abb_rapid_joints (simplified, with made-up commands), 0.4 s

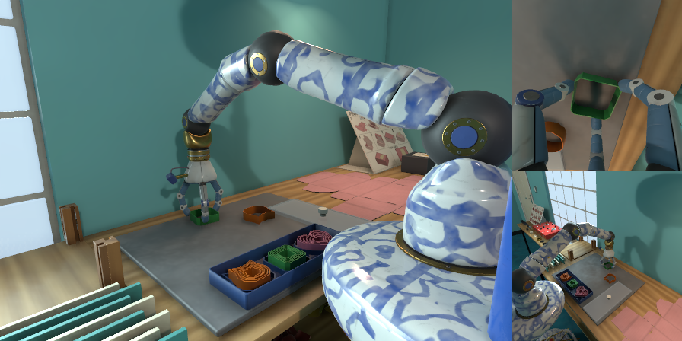R joints -17 63 -16 58 17 61 22, 664 95 35, 0 0 -100, 93 -36 0, 72, tips 0 -44 146, 38 22 146, -38 22 146. Torso joints 514. Base. Camera -122 499 354, 78 -59 -23, -61 -79 -3
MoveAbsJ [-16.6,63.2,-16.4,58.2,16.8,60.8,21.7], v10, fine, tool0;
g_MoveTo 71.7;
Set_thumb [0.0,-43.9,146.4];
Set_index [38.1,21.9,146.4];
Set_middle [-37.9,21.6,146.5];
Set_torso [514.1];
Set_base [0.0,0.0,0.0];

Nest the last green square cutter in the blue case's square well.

MoveAbsJ [-17.0,60.0,-16.7,59.4,16.3,62.9,21.9], v80, fine, tool0;
g_MoveTo 56.7;
Set_thumb [0.0,-36.9,145.5];
Set_index [28.2,16.5,145.2];
Set_middle [-28.9,16.6,145.3];
